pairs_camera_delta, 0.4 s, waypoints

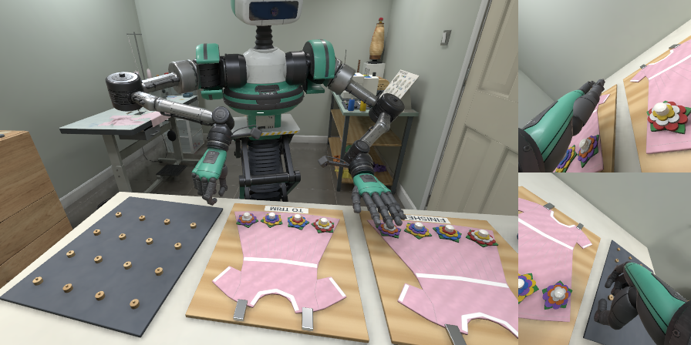R -112 76 702, 3 90 43, -33 42 -85, 13, tips 17 27 107, 17 66 108, 6 44 74, -10 40 66, -21 39 59. L 269 134 654, 0 100 -4, 2 4 100, 30, tips 55 -104 74, 27 -143 97, 4 -154 102, -18 -145 97, -39 -121 88. Base. Camera 1264, -3 -89 -45

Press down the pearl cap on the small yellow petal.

R: position x=+73 y=+26 z=+18 rotation rx=+0.4 ry=+0.1 rz=-0.3 grip=-1 thumb thumb_x=+0 thumb_y=+1 thumb_z=-1 index index_x=+0 index_y=+0 index_z=+0 middle middle_x=+0 middle_y=+0 middle_z=-1 ring ring_x=+0 ring_y=+0 ring_z=+1 little little_x=+0 little_y=+0 little_z=+0 | L: position x=+74 y=-17 z=+2 grip=+1 thumb thumb_x=+0 thumb_y=+0 thumb_z=+1 middle middle_x=+0 middle_y=+0 middle_z=+0 ring ring_x=+0 ring_y=+0 ring_z=+1 little little_x=+0 little_y=-1 little_z=-2 | base forward=+0 left=+0 turn_left=+0.0
